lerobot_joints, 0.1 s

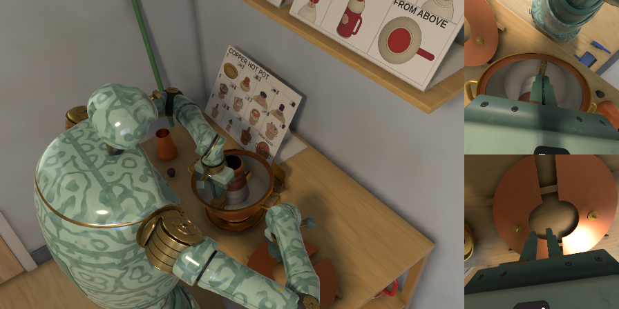R joints 58 58 -74 123 93 -102 -88, 375 -248 69, 2 0 -100, 5 -100 0, 19. L joints 78 15 -83 120 119 -125 -14, 328 11 167, -1 0 -100, -34 94 0, 2. Torso joints 311. Base. Camera -120 -834 1309, 36 60 -72, 81 -58 -7
{"right_j1.pos": 57.9, "right_j2.pos": 58.2, "right_j3.pos": -74.4, "right_j4.pos": 123.2, "right_j5.pos": 93.3, "right_j6.pos": -102.0, "right_j7.pos": -87.8, "right_grip.pos": 18, "left_j1.pos": 78.3, "left_j2.pos": 15.3, "left_j3.pos": -82.9, "left_j4.pos": 120.3, "left_j5.pos": 118.5, "left_j6.pos": -125.2, "left_j7.pos": -13.7, "left_grip.pos": 2, "t1.pos": 311.3, "forward.pos": 0.0, "left.pos": 0.0, "turn_left.pos": 0.0}

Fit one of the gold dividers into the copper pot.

{"right_j1.pos": 57.9, "right_j2.pos": 58.2, "right_j3.pos": -74.4, "right_j4.pos": 123.2, "right_j5.pos": 93.3, "right_j6.pos": -102.0, "right_j7.pos": -87.7, "right_grip.pos": 18, "left_j1.pos": 77.8, "left_j2.pos": 15.4, "left_j3.pos": -83.1, "left_j4.pos": 120.3, "left_j5.pos": 118.0, "left_j6.pos": -125.2, "left_j7.pos": -13.8, "left_grip.pos": 23, "t1.pos": 311.1, "forward.pos": 0.1, "left.pos": -0.1, "turn_left.pos": 0.0}
